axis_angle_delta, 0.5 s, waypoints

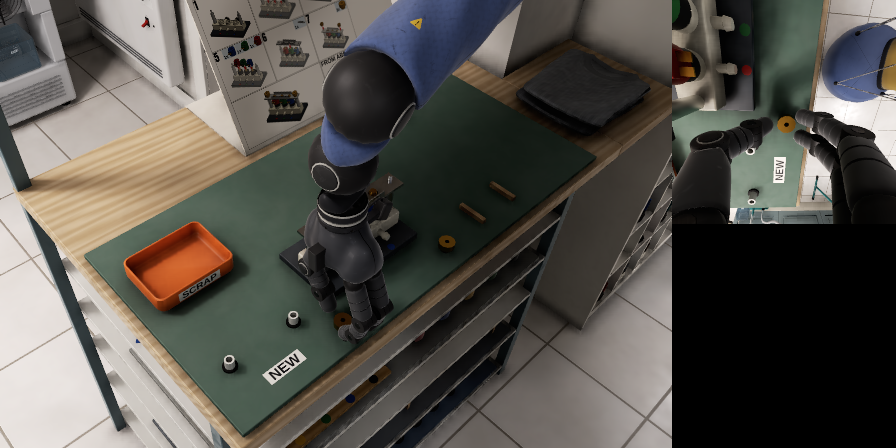R 638 101 42, -5 0 -100, -99 10 5, 28, tips 0 -26 177, 15 24 178, -15 25 178. Base. Camera 297 534 785, 44 -54 -72, -75 -66 4

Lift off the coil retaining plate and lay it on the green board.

position: 0.2 -0.3 6.9; rotation: 0.26 0.92 0.27 0.1; gripper: 3.8; thumb: 0.0 -0.7 0.0; index: 0.0 0.7 0.0; middle: 0.0 0.7 0.0
base: 0.0 0.0 0.0
